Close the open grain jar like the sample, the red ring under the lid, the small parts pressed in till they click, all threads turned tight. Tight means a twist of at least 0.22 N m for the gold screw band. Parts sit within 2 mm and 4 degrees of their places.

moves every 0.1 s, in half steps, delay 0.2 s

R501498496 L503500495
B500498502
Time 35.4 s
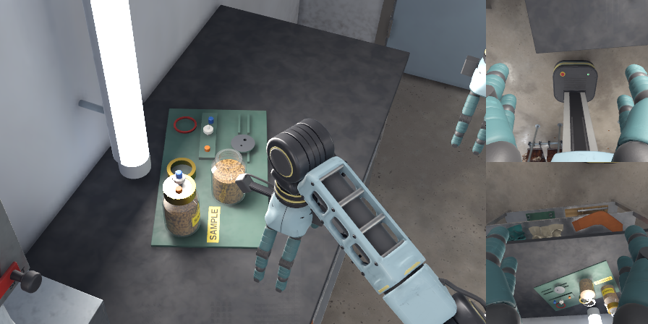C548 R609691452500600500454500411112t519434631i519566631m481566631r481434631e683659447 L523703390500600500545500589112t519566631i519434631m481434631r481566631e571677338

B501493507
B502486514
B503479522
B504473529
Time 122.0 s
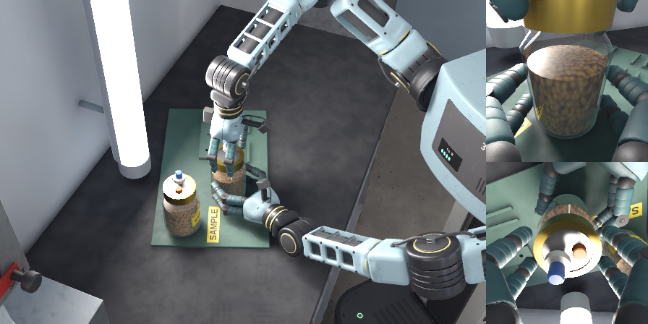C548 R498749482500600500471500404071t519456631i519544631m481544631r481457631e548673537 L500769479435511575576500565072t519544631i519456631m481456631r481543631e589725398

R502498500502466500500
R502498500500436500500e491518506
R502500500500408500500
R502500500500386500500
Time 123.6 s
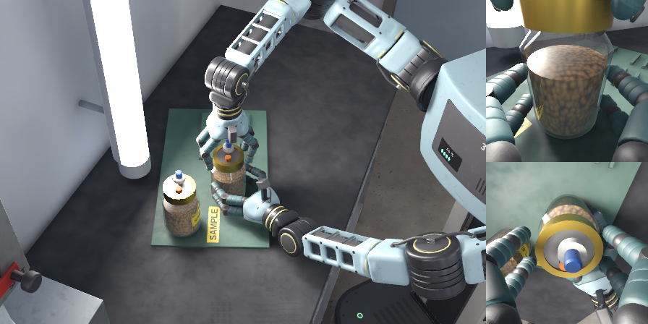C548 R497749481500600500591500542071t519456631i519543631m481544631r481457631e544683541 L500769479435511575576500565072t519544631i519456631m481456631r481543631e589726398

R504498497500370502500
R504500499500382500500
R504498499500406500500
R504498499500436500500
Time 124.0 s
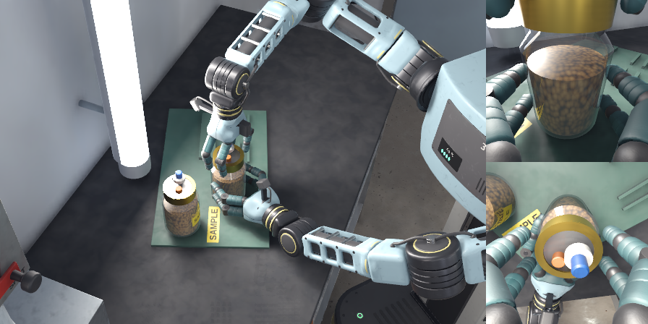C548 R497749481500600500539500592071t519456631i519543631m481544631r481457631e543686542 L500769479435511575576500565072t519544631i519456631m481456631r481543631e589726398

hold
hold
hold
hold
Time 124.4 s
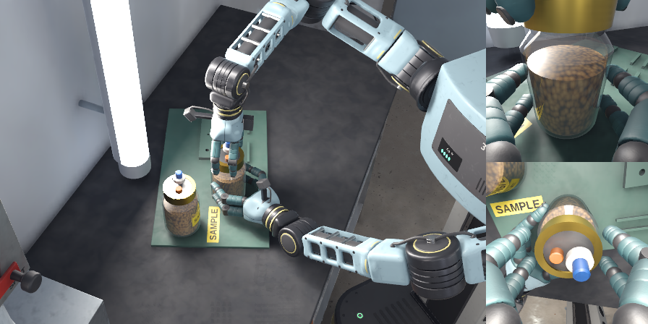C548 R497749481500600500513500599071t519456631i519543631m481544631r481457631e543686542 L500769479435511575576500565072t519544631i519456631m481456631r481543631e589726398

hold
Rt500506500i500495500m500495500r500505500
hold
Rt500505500i500495500m500495500
Rt500505500i500495500m500495500r500505500
Rt500505500i500495500m500495500r500505500
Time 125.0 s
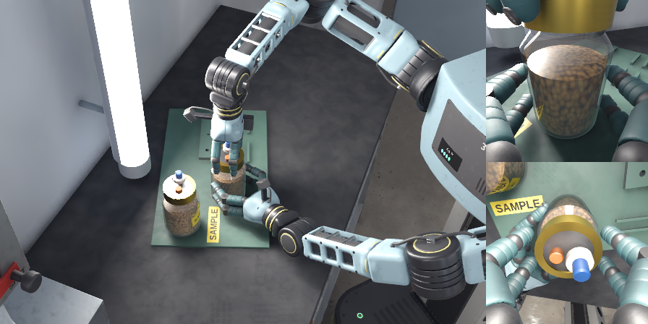C548 R497749481500600500513500599062t519461631i519540631m481540631r481460631e543686542 L500769479435511575576500565072t519544631i519456631m481456631r481543631e589726398

Rt500505500i500495500m500501500r500505500
Rt500500501i500500499m500501500r500505500
Rt500503499i500494499m500493499r500506499
Rt500510499i500484498m500482498r500514498
Rt500516497i500475495m500474495r500522495
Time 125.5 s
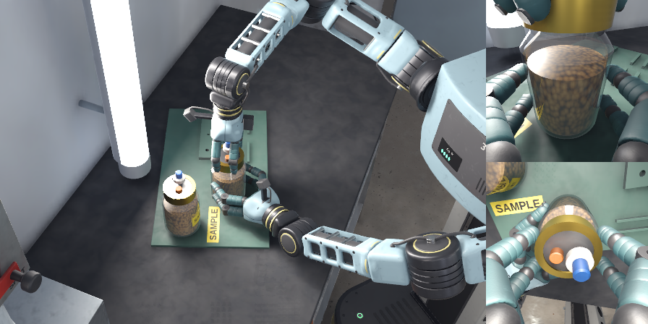C548 R497749481500600500513500599054t519466631i519536631m481538631r481465631e543686542 L500769479435511575576500565072t519544631i519456631m481456631r481543631e589726398

R504498499500512500500t500515497i500475495m500474495r500523495
R502498500500536500500
R502498500500568500500m500476495e499498496
R502498500500600502500
R502498500500622502500
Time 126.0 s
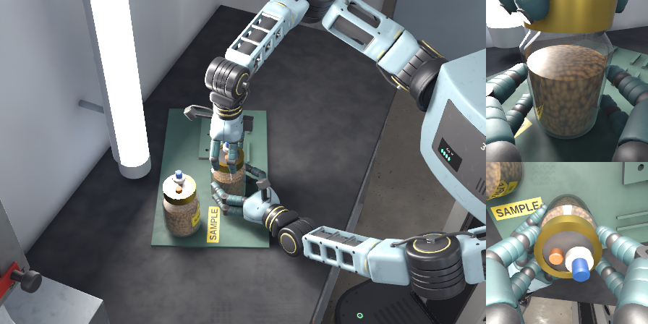C548 R497749481500600500523500597051t519467631i519535631m481536631r481466631e543686542 L500769479435511575576500565072t519544631i519456631m481456631r481543631e589725398

R502498500500634500500e501490494
R502498500500638500500
R502498500500638500500
R502498500500640502500e503488491
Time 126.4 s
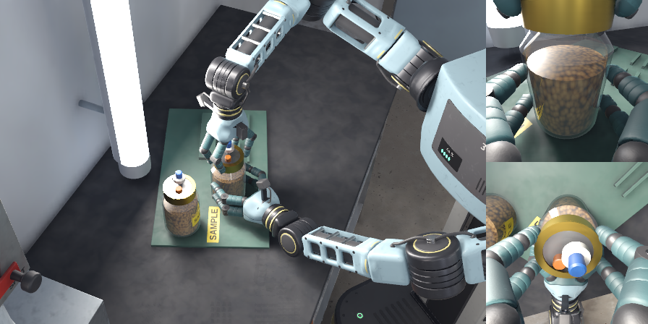C548 R497749481500600500585500553051t519467631i519535631m481536631r481466631e544684542 L500769479435511575576500565072t519544631i519456631m481456631r481543631e589725398

R504498499500640502500
R504498499500640500500
R502500500500640500500
R502500500500632500500e504484489
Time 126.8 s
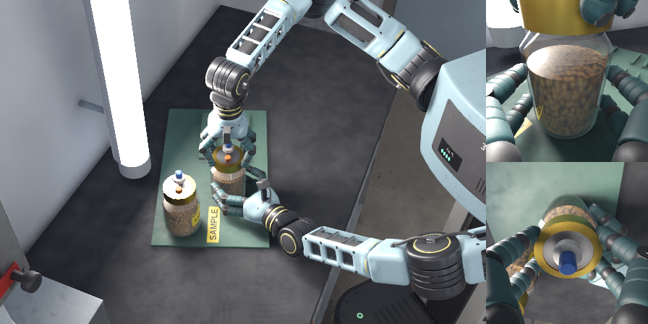C548 R497749481500600500599500487051t519467631i519535631m481536631r481466631e544682541 L500769479435511575576500565072t519544631i519456631m481456631r481543631e589726398

R502498500500620500500
R504498499500604500500
R502498500500588500500
R504498499500574500500
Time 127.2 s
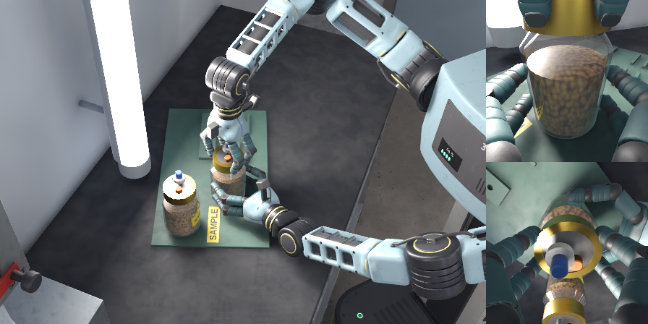C548 R497749482500600500560500420051t519467631i519535631m481536631r481466631e546678540 L500769479435511575576500565072t519544631i519456631m481456631r481543631e589726398

R502498500500562500500e501494494
R502498500500548502500
hold
hold
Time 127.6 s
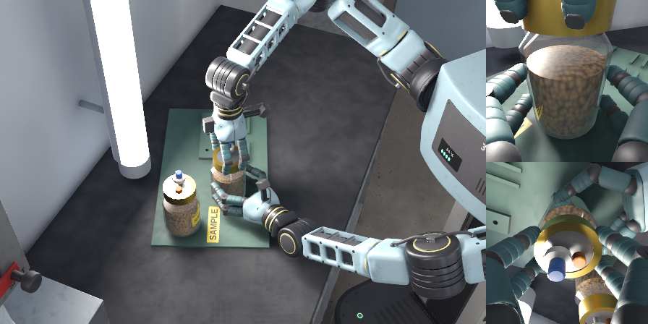C548 R498749481500600500527500404051t519467631i519535631m481536631r481466631e546677539 L500769479436511576577500564072t519543631i519455631m481455631r481542631e589725398

R502498500500510500500 Li500537493m500537493r500467493
L500498500500494502500
hold
R500498500
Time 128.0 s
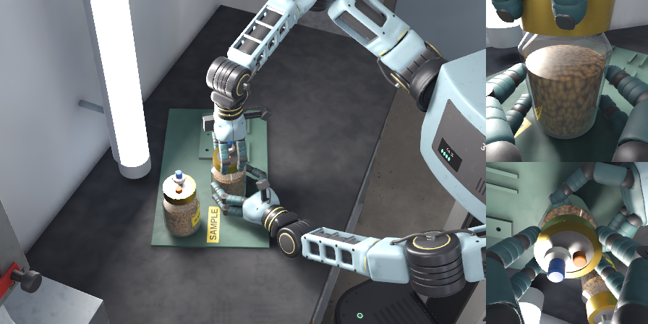C548 R498749482500600500523500403051t519467631i519535631m481536631r481467631e546677539 L500769479437511577577500563072t519543631i519455632m481455632r481542631e589724398

hold
Rt500511498i500482497m500482497r500517497 Lt500484499i500529497m500529497r500475497
Rt500504499i500494499m500494499r500506499 Lt500495500i500510500m500510500r500492500
Rt500499500i500501500m500501500r500499500 Lt500501500i500499500m500499500r500501500
Rt500497500i500503500m500503500r500497500 L500498500t500503500i500497500m500497500r500503500
Rt500495500i500505500m500505500r500495500 Lt500505500i500495500m500495500r500505500
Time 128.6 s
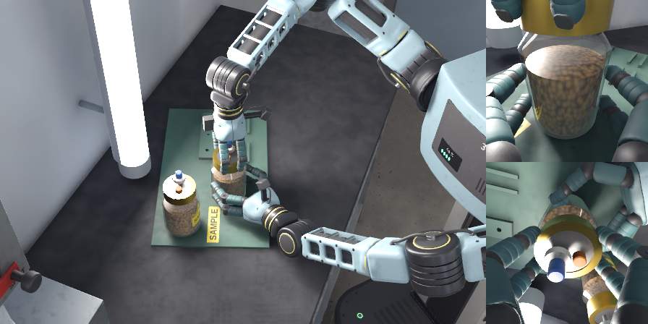C548 R498749482500600500522500403053t519466631i519536631m481537631r481466631e546677539 L500769479437511577577500564073t519543631i519454632m481454632r481543631e589725398

Rt500486500i500512500m500513500r500487500 Lt500518500i500484500m500484500r500519500
Rt500488500i500513500m500511500 Lt500515500i500486499r500517500
Rt500493500i500507500m500505500r500492500 Lt500509500i500493499m500493499r500511500
Ri500501500
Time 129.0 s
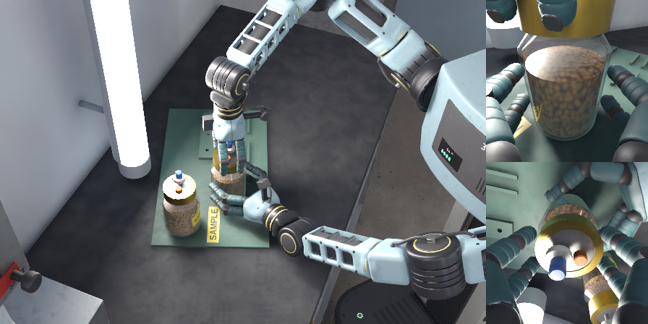C548 R498749482500600500521500402066t519460631i519542631m481543631r481460631e546677539 L500769479435511575576500565088t519551631i519447632m481447632r481550631e589726398

Ri500498500
R504496499m500499500 L506498497
R504478499 L515498483
R504456499 L531498466
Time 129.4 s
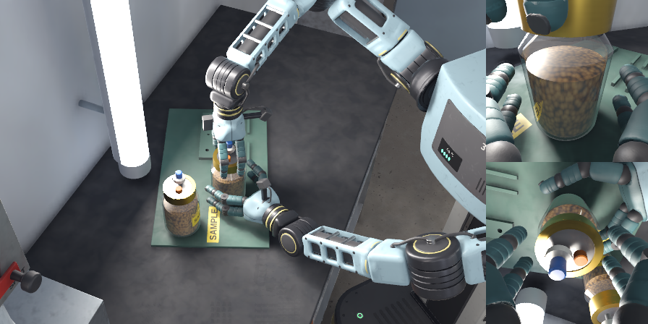C548 R498749482500600500520500402079t519453631i519548631m481548631r481453631e546676539 L500769479435511575575500566104t519560631i519440631m481440631r481561631e589726398

R504426499 L550492447
R504404499 L563484432
R504394499e513478492 L570470425
R502392500e512478488 L569458429e540464406
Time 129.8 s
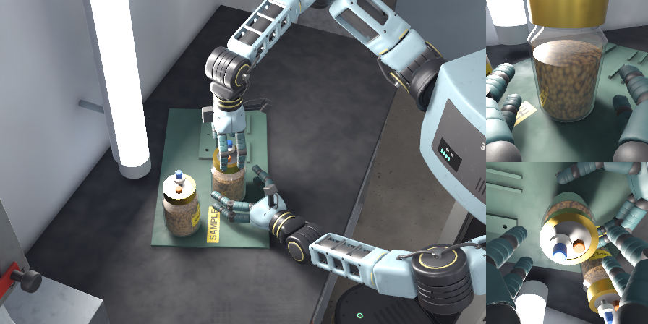C548 R498742482500600500520500402078t519453631i519547631m481548631r481453631e548675539 L504769474434511575575500566104t519560631i519440631m481440631r481561631e591725391

R502404500e510480486 L558454439
R502422500e507482484 L547458453
R504450499 L529472470
L518484487
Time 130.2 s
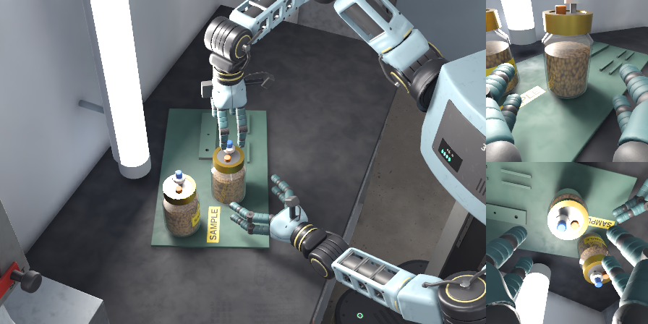C548 R498725482500600500520500402078t519453631i519547631m481548631r481453631e550671538 L514763462434511575575500566104t519560631i519440631m481440631r481561631e597721375

hold
hold
hold
hold
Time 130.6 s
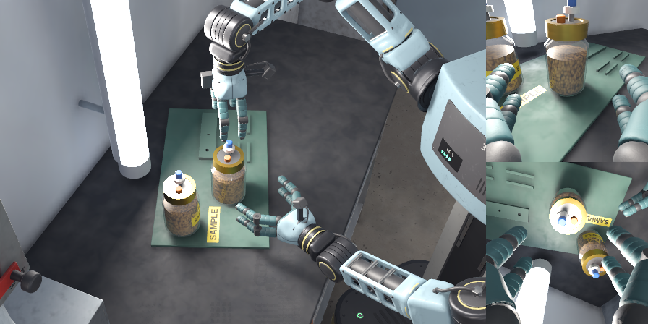C548 R498720482500600500520500402078t519453631i519547631m481548631r481453631e551669537 L517760460435511575575500566104t519560631i519440631m481440631r481561631e600718370

hold
hold
hold
hold
